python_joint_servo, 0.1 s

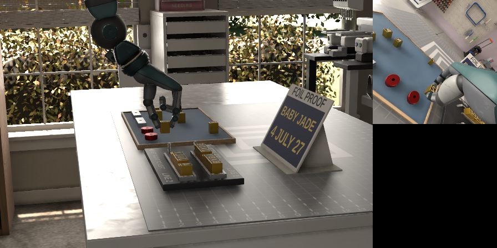R joints 90 71 97 -24 0, 76 -561 53, 0 0 -100, 0 -100 0, 5, tips 15 34 124, 16 63 125, 7 44 64. Torso joints 969. Base. Camera -1258 -361 348, 96 -18 -22, -19 -98 -2
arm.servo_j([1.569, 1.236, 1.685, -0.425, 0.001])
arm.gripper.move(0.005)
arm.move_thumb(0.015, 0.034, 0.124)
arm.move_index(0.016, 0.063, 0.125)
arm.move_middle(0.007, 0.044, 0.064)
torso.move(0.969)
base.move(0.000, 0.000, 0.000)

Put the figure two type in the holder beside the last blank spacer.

arm.servo_j([1.569, 1.172, 1.749, -0.423, 0.001])
arm.gripper.move(0.000)
arm.move_thumb(0.016, 0.046, 0.120)
arm.move_index(0.017, 0.051, 0.121)
